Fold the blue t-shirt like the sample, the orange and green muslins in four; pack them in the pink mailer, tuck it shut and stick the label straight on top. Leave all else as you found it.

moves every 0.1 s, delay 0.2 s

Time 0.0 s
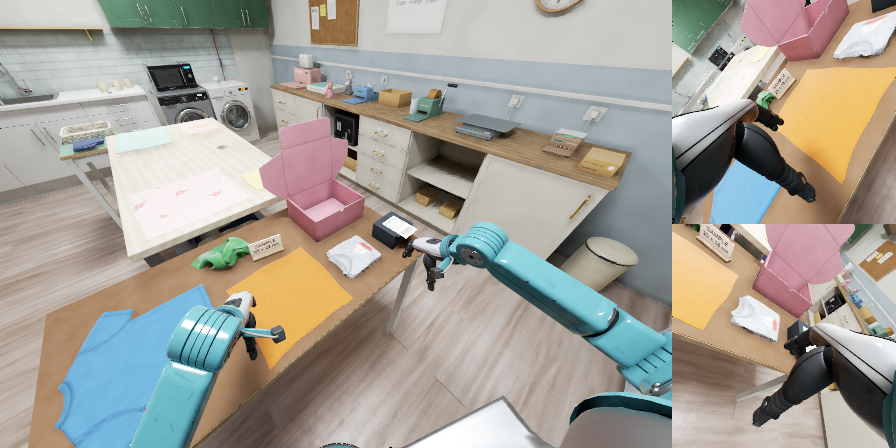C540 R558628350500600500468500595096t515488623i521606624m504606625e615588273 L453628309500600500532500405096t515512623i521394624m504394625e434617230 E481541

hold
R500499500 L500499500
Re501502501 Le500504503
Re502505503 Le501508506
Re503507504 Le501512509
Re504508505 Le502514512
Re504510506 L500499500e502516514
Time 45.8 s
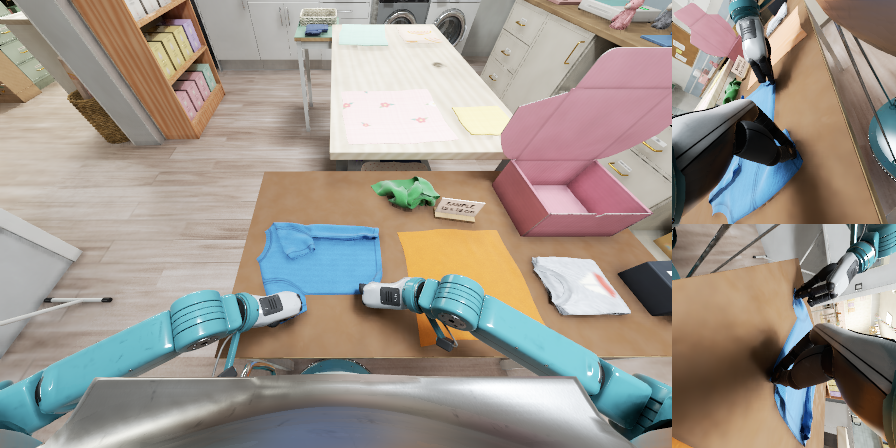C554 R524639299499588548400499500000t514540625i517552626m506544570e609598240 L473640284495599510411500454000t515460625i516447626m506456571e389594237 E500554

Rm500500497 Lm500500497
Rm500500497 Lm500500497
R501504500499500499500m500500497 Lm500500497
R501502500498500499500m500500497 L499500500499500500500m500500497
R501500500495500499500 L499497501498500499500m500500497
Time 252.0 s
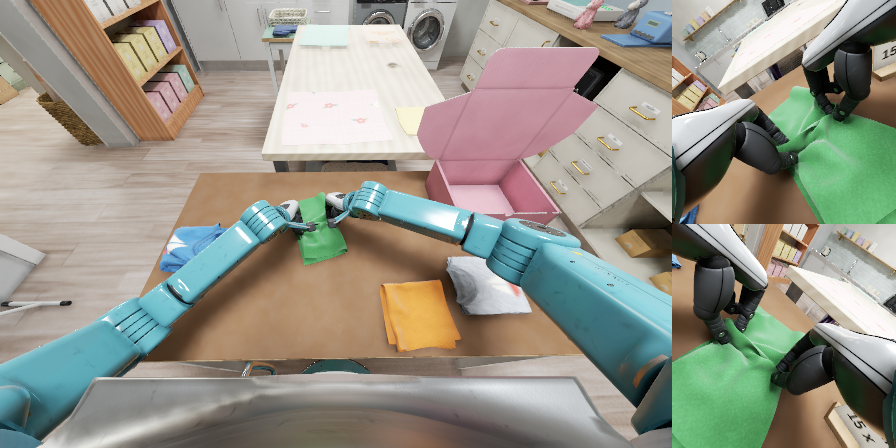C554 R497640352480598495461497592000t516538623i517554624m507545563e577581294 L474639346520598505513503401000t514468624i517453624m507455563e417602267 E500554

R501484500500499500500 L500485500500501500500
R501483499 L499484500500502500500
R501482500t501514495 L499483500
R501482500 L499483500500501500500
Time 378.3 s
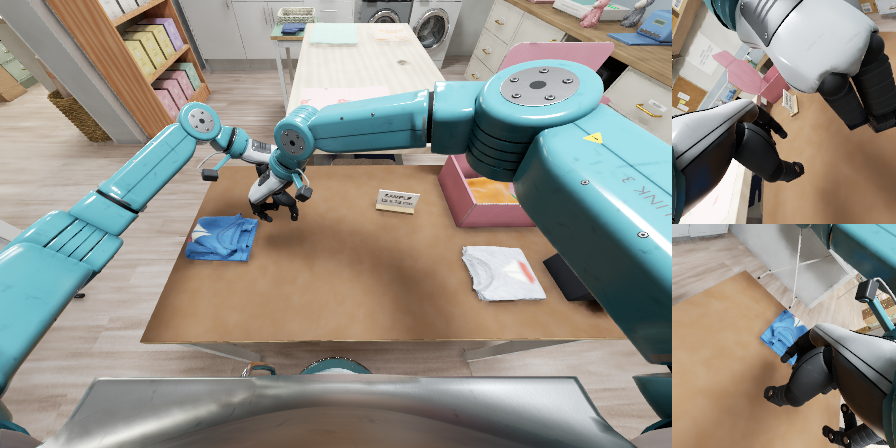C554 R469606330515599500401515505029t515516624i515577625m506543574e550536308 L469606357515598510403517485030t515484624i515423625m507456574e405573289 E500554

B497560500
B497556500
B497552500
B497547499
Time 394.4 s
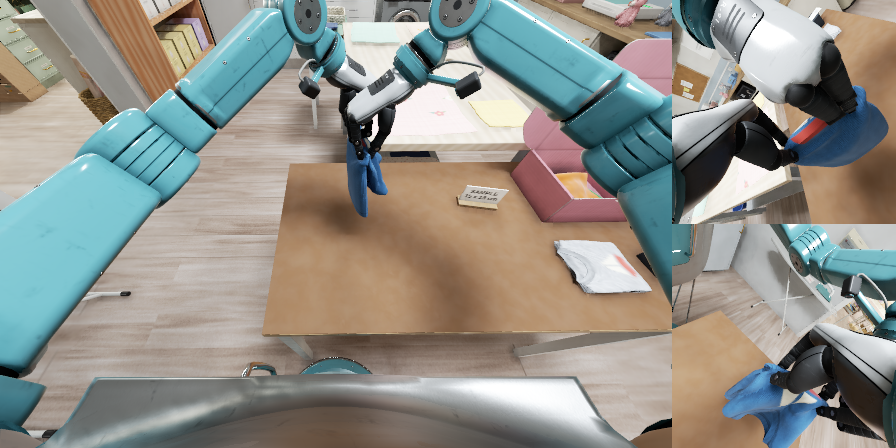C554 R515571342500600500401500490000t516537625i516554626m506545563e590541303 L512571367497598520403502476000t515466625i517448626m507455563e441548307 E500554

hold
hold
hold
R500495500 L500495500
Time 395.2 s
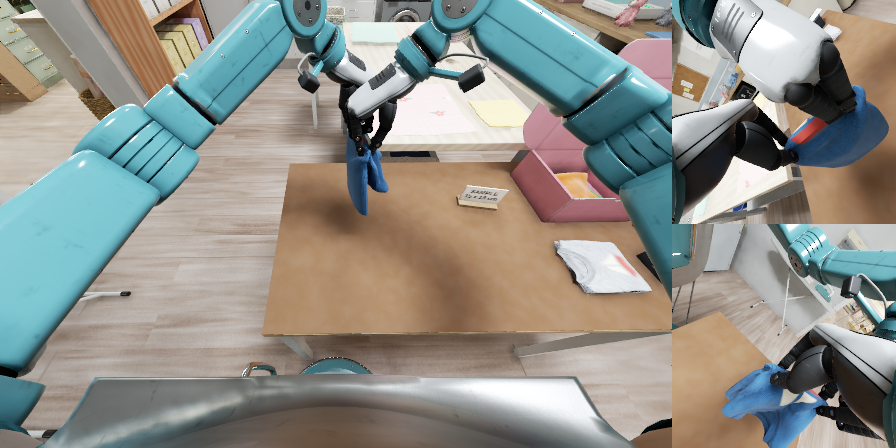C554 R514567342500600500401500490000t516537625i516554626m507545563e589539303 L512566367497598520403502476000t515466625i517448626m507455563e442546308 E500554

R500489501 L499489500
R500493500 L499493500
hold
hold
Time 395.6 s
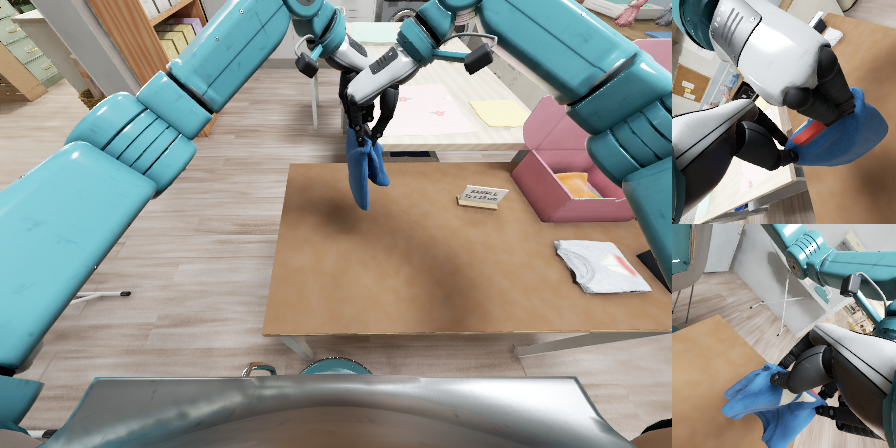C554 R514563343500600500401500490000t516537625i516554626m506545563e588537304 L511563366497598520403502476000t515466625i517448626m507455563e442543308 E500554

L500500501
hold
hold
hold
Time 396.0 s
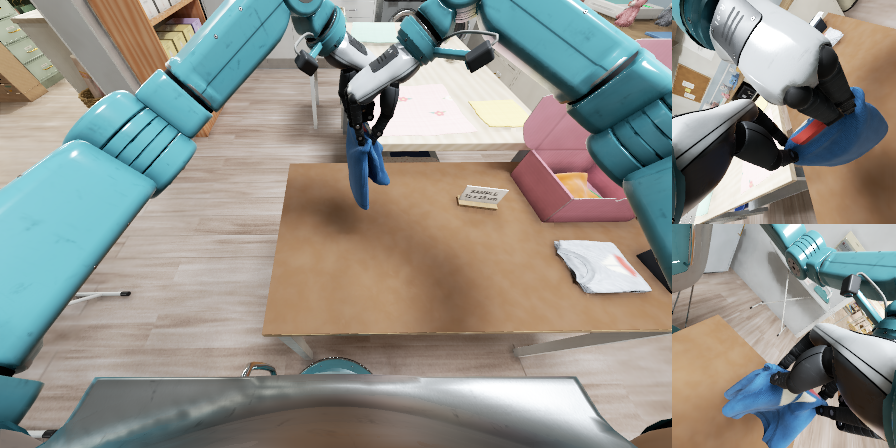C554 R514563343500600500401500490000t516537625i516554626m506545563e588537303 L511563367497598520403502476000t515466625i517448626m507455563e443543308 E500554

B500499500
B501495500
B501489499
B502482499
B503476498
B504470498
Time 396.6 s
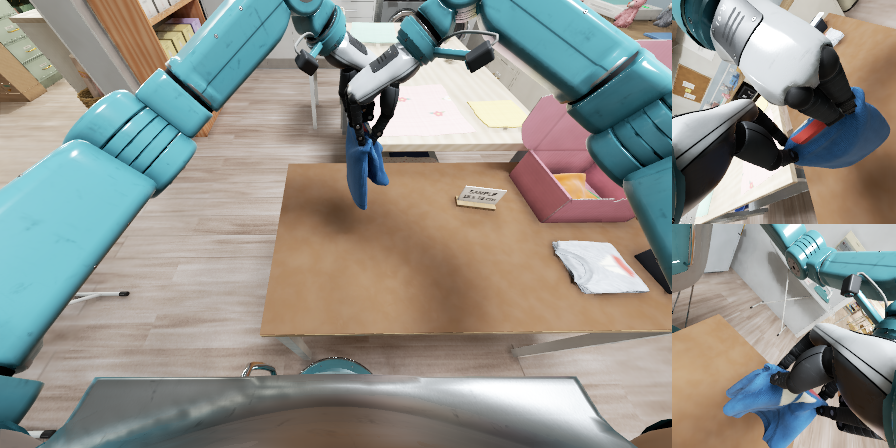C554 R514563343500600500401500490000t516537625i516554626m506545563e588537303 L512563367498598520403502476000t515466625i517448626m507455563e443543308 E500554

B504465498
B504460497
B505455497
B506451497
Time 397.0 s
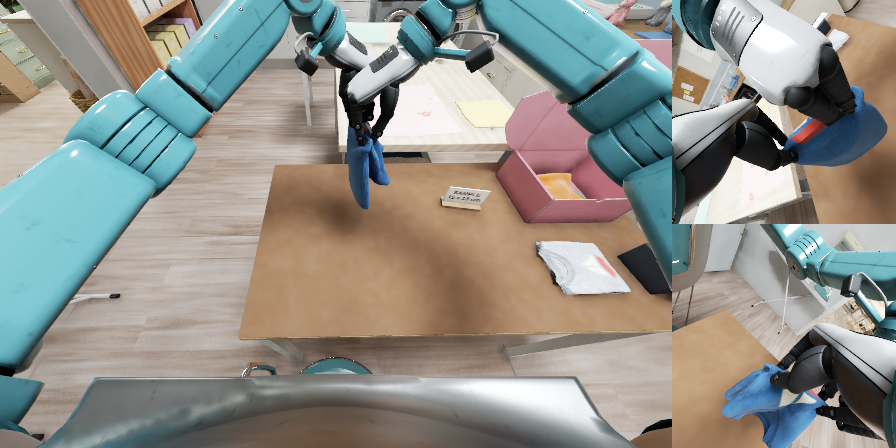C554 R514563343500600500401500490000t516537625i516554626m507545563e591537303 L512563367498598520403502476000t515466625i517448626m507455563e445543308 E500554

B507446496
B507442496
B507439496
B507437496
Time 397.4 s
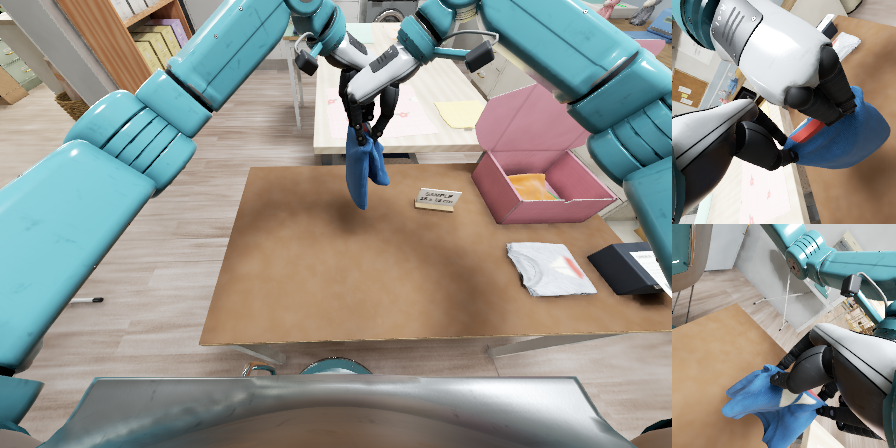C554 R514563343500600500401500490000t516537625i516554626m506545563e588537303 L512563367497598520403502476000t515466625i517448626m507455563e443543308 E500554

B507434495
B508432495
B508430495
B508429496
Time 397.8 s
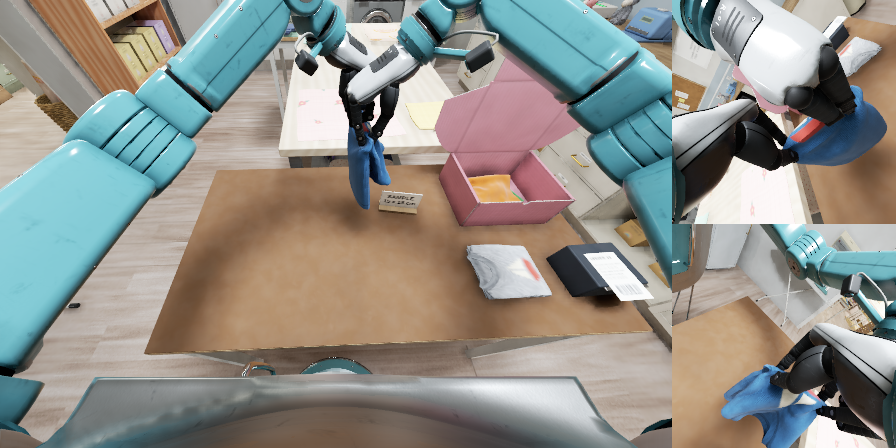C554 R514563343500600500401500490000t516537625i516554626m506545563e592537304 L512563367497598520403502476000t515466625i517448626m507455563e447543308 E500554

B508429496
B508430495
B508430495
B508431495
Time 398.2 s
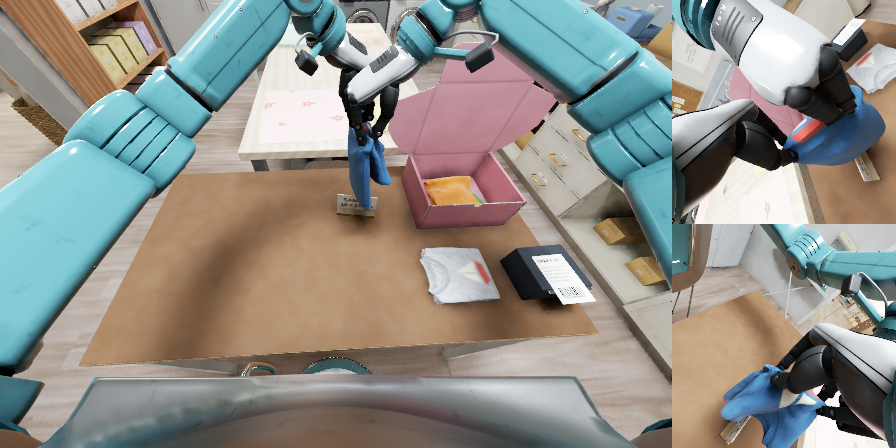C554 R514563343500600500401500490000t516537625i516554626m506545563e588537303 L511563367497598520403502476000t515466625i517448626m507455563e443543308 E500554

B508433495
B508436496
B507439496
B507442496
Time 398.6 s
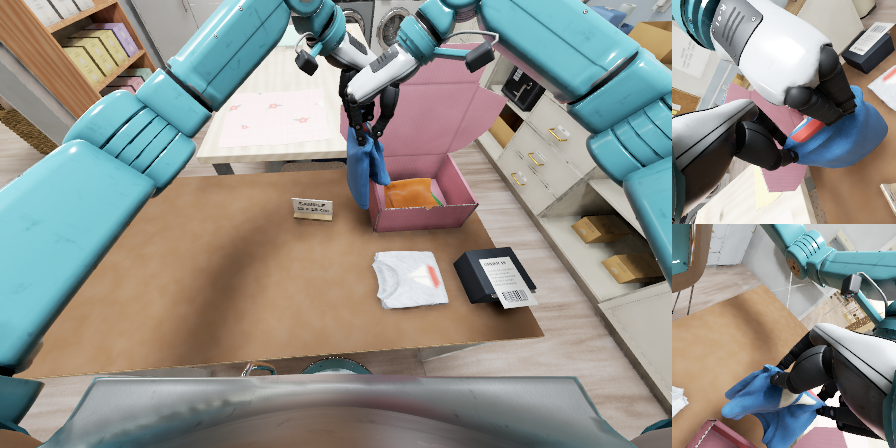C554 R514563343500600500401500490000t516537625i516554626m506545563e591537304 L511563367497598520403502476000t515466625i517448626m507455563e446543308 E500554

B506445496
B506449497
B505454497
B505459497
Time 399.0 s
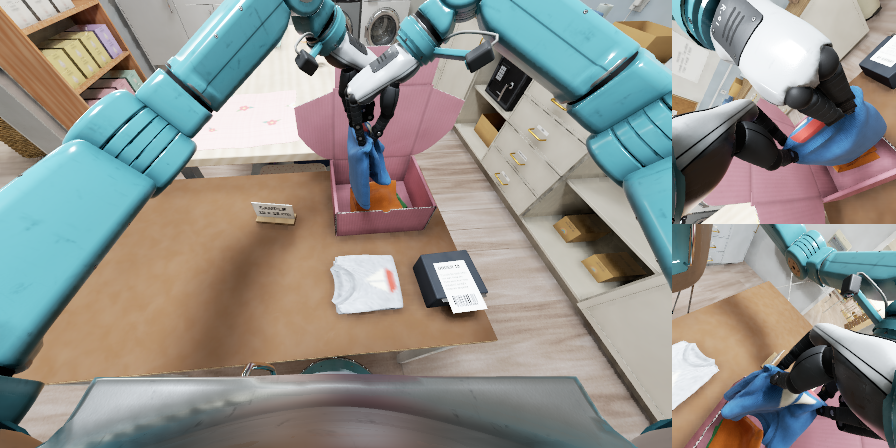C554 R514563343500600500401500490000t516537625i516554626m507545563e588537303 L511563367497598520403502476000t515466625i517448626m507455563e442543308 E500554

B504464497
B504470498
B503476499
B502481499
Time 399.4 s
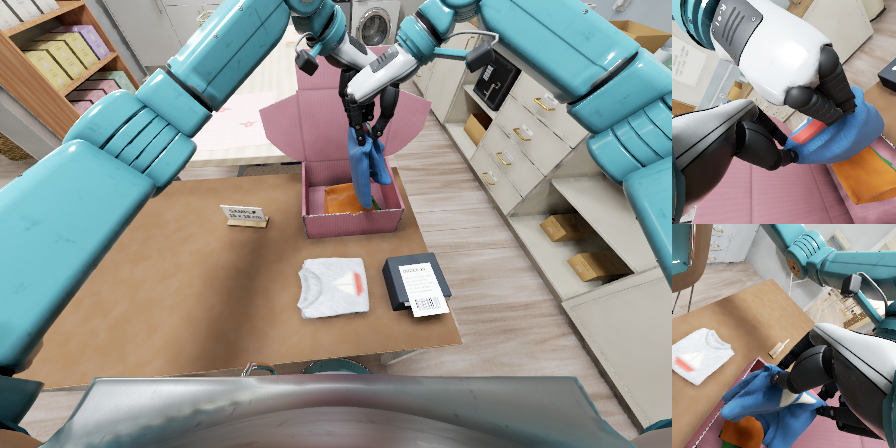C554 R514563343500600500401500490000t516537625i516554626m506545563e588537303 L511563367497598520403502476000t515466625i517448626m507455563e442543308 E500554

B501487499
B501493499
hold
hold
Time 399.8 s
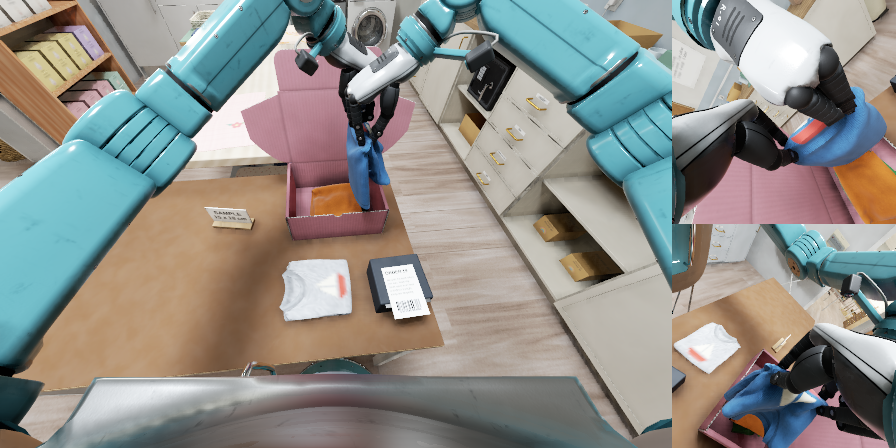C554 R514563343500600500401500490000t516537625i516554626m506545563e588537304 L511563367497598520403502476000t515466625i517448626m507455563e442543308 E500554

hold
hold
hold
hold
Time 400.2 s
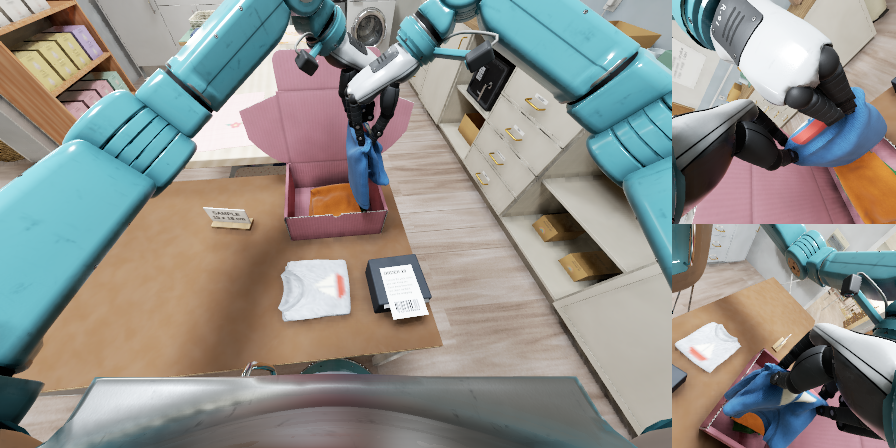C554 R514563343500600500401500490000t516537625i516554626m506545563e588537303 L511563367497598520403502476000t515466625i517448626m507455563e443543308 E500554

hold
hold
hold
hold
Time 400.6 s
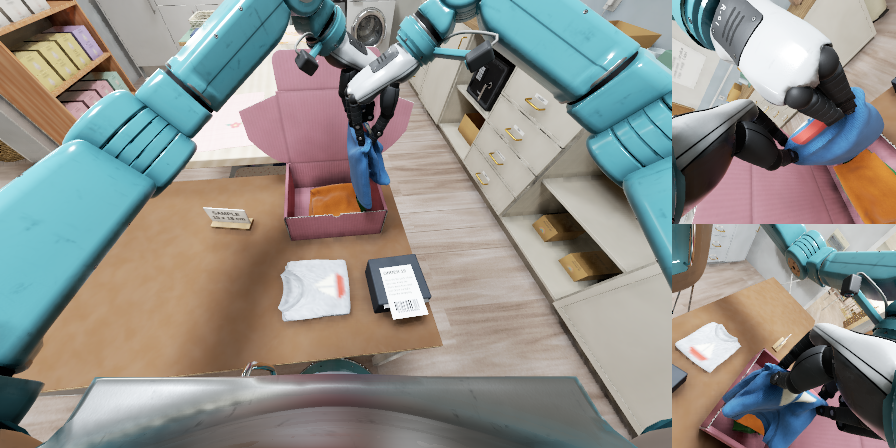C554 R514563343500600500401500490000t516537625i516554626m506545563e588537303 L511563367497598520403502476000t515466625i517448626m507455563e443543308 E500554

hold
hold
hold
hold
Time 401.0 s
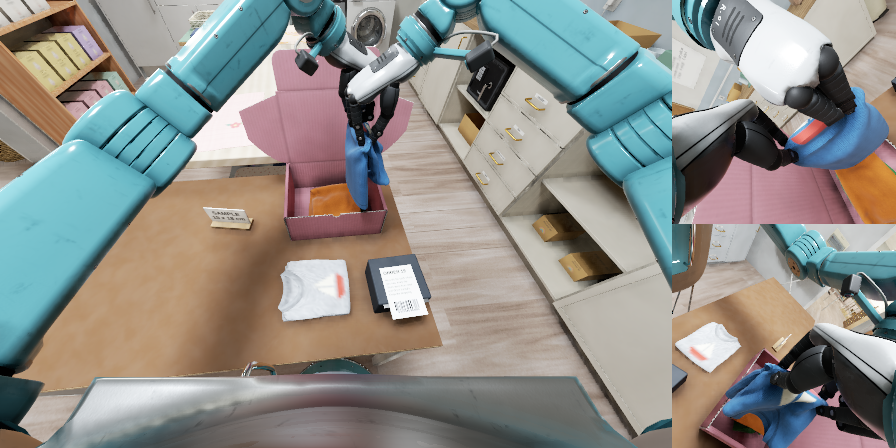C554 R514563343500600500401500490000t516537625i516554626m506545563e588537303 L511563367497598520403502476000t515466625i517448626m507455563e443543308 E500554

hold
hold
hold
hold
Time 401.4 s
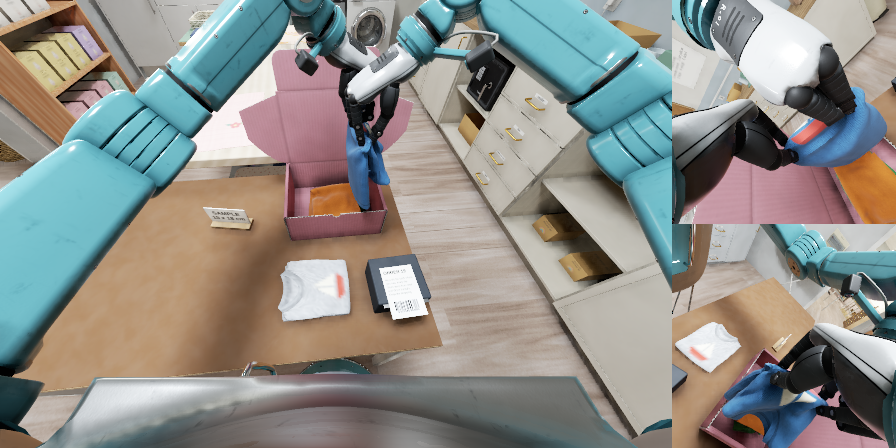C554 R514563343500600500401500490000t516537625i516554626m506545563e588537303 L511563367497598520403502476000t515466625i517448626m507455563e443543308 E500554

hold
hold
hold
hold
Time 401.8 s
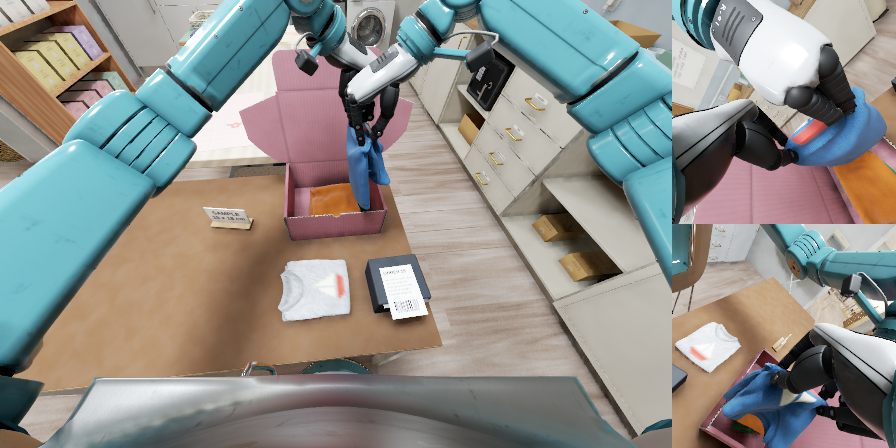C554 R514563343500600500401500490000t516537625i516554626m507545563e588537303 L511563367497598520403502476000t515466625i517448626m507455563e443543308 E500554

hold
hold
hold
hold
